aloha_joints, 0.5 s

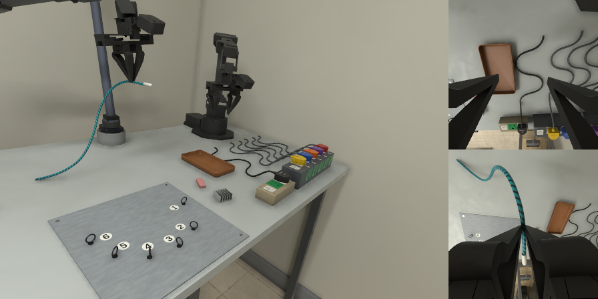R joints 60 19 54 1 98 43, 290 -58 282, 7 15 -99, -30 95 12, 4. L joints 39 -10 110 0 79 38, 296 277 176, 1 -1 -100, 3 100 -1, 66. Camera 946 -368 368, -65 68 -34, 68 72 13
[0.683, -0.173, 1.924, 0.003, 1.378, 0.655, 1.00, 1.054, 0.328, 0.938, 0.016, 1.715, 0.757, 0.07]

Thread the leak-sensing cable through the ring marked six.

[0.683, -0.173, 1.924, 0.003, 1.378, 0.655, 1.00, 0.985, 0.137, 1.019, -0.005, 1.775, 0.901, 0.00]
